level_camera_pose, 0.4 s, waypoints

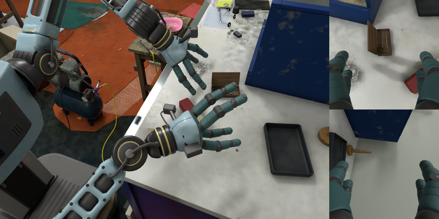R 116 433 318, 94 -3 33, -7 -99 11, 112, tips 19 -66 131, 19 66 131, -19 66 131, -19 -66 131. L 70 527 558, 66 74 -9, -14 0 -99, 112, tips 19 66 131, 19 -66 131, -19 -66 131, -19 66 131. Camera 611, -4 78 62, 100 6 0
R529608329594497533493401511112t500500500i500500500m500500500r500500500 L517632389566574491486500401112t500500500i500500500m500500500r500500500

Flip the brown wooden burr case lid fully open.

done
